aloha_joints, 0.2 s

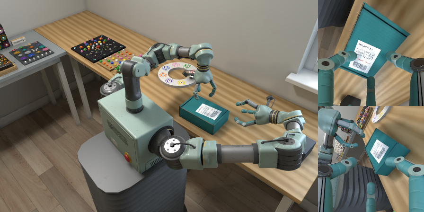R joints 108 51 -123 84 -25 82 -125, 495 -173 168, -18 92 -34, 7 -34 -94, 64, tips 0 -40 147, 35 20 146, -35 20 146. L joints 95 20 -72 101 -131 133 103, 463 42 163, 1 -6 -100, 36 93 -5, 65, tips 0 41 147, 34 -20 147, -35 -21 146. Torso joints 245. Base. Camera -368 -667 1032, 46 59 -66, 78 -63 -3
[1.650, 0.347, -1.252, 1.754, -2.288, 2.316, 1.791, 0.46, 0.000, 0.041, 0.147, 0.034, -0.020, 0.147, -0.035, -0.021, 0.146, 1.877, 0.893, -2.148, 1.462, -0.443, 1.428, -2.189, 0.45, 0.000, -0.040, 0.147, 0.035, 0.020, 0.146, -0.035, 0.020, 0.146, 0.245, 0.000, 0.000, 0.000]

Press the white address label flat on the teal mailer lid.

[1.629, 0.590, -1.152, 1.894, -2.200, 2.299, 1.722, 0.46, 0.000, 0.041, 0.147, 0.034, -0.020, 0.146, -0.035, -0.021, 0.146, 1.876, 0.895, -2.148, 1.461, -0.444, 1.431, -2.191, 0.45, 0.000, -0.040, 0.147, 0.035, 0.020, 0.146, -0.035, 0.020, 0.146, 0.245, 0.000, 0.000, 0.000]
